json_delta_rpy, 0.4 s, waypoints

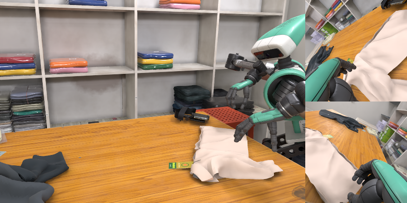R 301 164 127, -1 28 -96, 81 57 16, 28, tips 15 25 124, 21 69 125, 4 68 125, -12 69 122, -28 71 109. L 193 541 116, 10 6 -99, -99 11 -9, 96, tips 15 11 123, 21 -103 125, 3 -106 126, -13 -105 121, -27 -100 105. Camera 172 1434 484, 39 -88 -27, -91 -41 1

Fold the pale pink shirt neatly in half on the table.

{"right": {"position": {"x": -0.7, "y": 0.1, "z": -0.6}, "thumb": {"thumb_x": 0.1, "thumb_y": -0.2, "thumb_z": 0.5}, "index": {"index_x": -0.1, "index_y": 0.6, "index_z": 0.0}, "middle": {"middle_x": -0.1, "middle_y": -0.1, "middle_z": 0.0}, "ring": {"ring_x": 0.1, "ring_y": 0.8, "ring_z": 0.4}}, "left": {"position": {"x": 40.2, "y": 16.7, "z": -7.9}, "rotation": {"roll": -1.0, "pitch": 1.9, "yaw": 16.8}, "thumb": {"thumb_x": 0.1, "thumb_y": 1.0, "thumb_z": 0.1}, "index": {"index_x": 0.0, "index_y": -2.6, "index_z": -0.8}, "middle": {"middle_x": 0.1, "middle_y": -0.7, "middle_z": -0.1}, "ring": {"ring_x": 0.0, "ring_y": -1.6, "ring_z": 0.6}, "little": {"little_x": -0.8, "little_y": -4.0, "little_z": -2.0}}}
